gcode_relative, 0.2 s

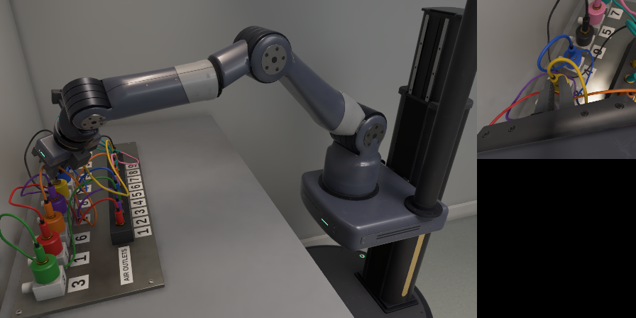R 775 -2 107, 42 -49 -76, -76 -65 -1, 11. Base. Camera 625 751 498, -27 -84 -48, -95 31 0

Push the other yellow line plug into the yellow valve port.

G91 G1 X-0.4 Y-0.1 Z-8.7 A0.0 B0.0 C0.0 S0.0
